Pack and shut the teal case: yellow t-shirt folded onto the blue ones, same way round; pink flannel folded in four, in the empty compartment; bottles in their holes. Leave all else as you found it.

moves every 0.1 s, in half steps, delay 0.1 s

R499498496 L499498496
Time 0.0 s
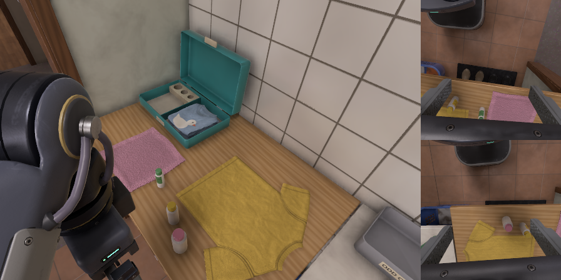C544 R470585281500600500431500572110e468558210 L411589320500600500431500572110e375554255

E493510
E476535
E453568
E434597
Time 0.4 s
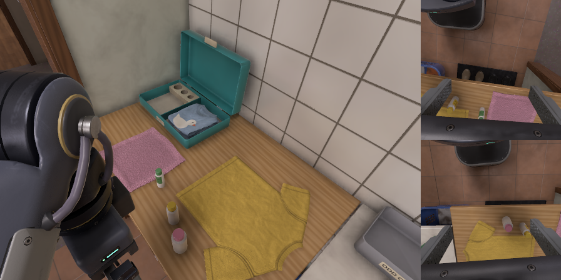C544 R470585281500600500431500572110e468558210 L411589319500600500431500572110e375554255

E424611
E428605
E445580
hold
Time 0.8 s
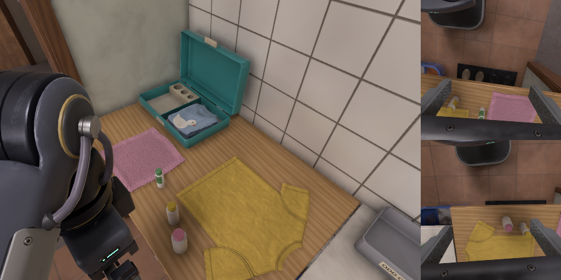C544 R470585281500600500431500572110e468558210 L411589319500600500431500572110e375554255

hold
hold
hold
hold
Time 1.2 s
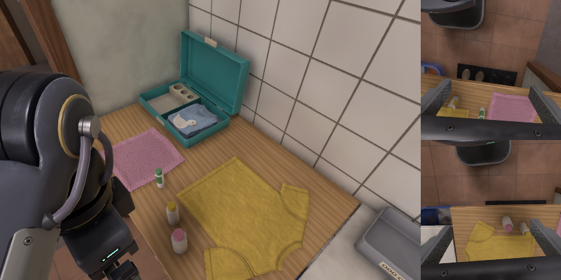C544 R470585281500600500431500572110e468558210 L411589319500600500431500572110e375554255

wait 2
B502501500
B510504498
B522508496
B535512494
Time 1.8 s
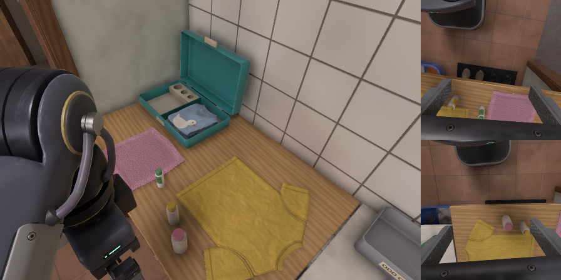C544 R472584284500600500431500572110e470558214 L414588323500600501431500572110e377554259

B545516492
B552518490
R501500501 L501500501 B556520490
B556520490
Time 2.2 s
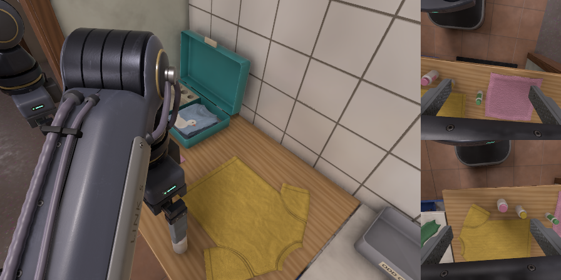C544 R487585307500600500433500574110e481558233 L430589347500600500433500574110e389554281

B554519490
B547517492
B540514493
B528510495
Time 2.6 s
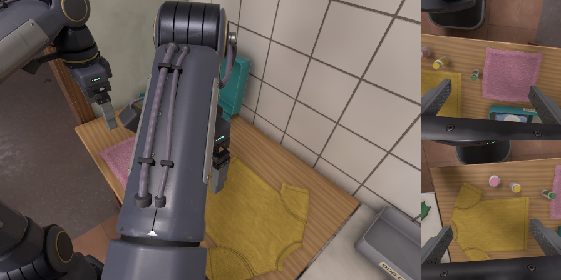C544 R498585323500600500435500576110e491558252 L442589365500600500435500576110e401554301

B516505497
hold
hold
hold
